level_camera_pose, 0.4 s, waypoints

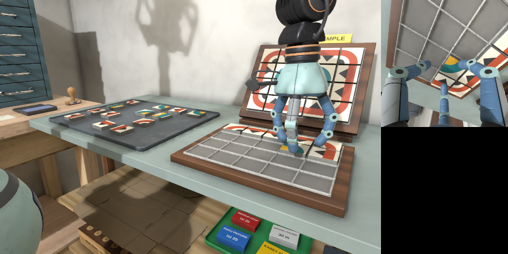R 213 176 443, 5 100 -8, 59 4 81, 63, tips 0 -39 147, 34 20 147, -34 19 147. Base. Camera 229, 0 31 95, 100 1 0
R553544361505600492559504581063t500500500i500500500m500500500 B500500500

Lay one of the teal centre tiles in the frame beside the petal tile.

R527539385504600494532505594065t500498500i501501500m499501500
